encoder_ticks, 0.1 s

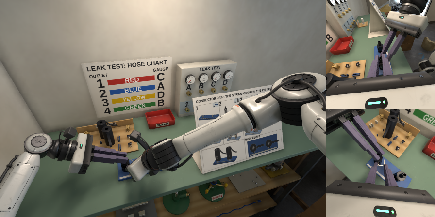R joints 94 22 -122 105 -140 41 -102, 528 9 48, 51 37 -77, 58 -81 0, 24. L joints 36 15 -18 74 79 -85 -70, 544 40 82, 5 -85 -52, -100 -5 -1, 12. Torso joints 385. Base. Camera 156 -21 552, 80 -19 -56, -23 -97 0
3119,2296,664,3240,456,2511,887,24,2460,2223,1842,2885,2952,1086,1256,12,385,0,0,2048

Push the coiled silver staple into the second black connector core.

3123,2300,657,3238,462,2492,869,18,2460,2223,1842,2885,2952,1086,1256,8,385,0,0,2048
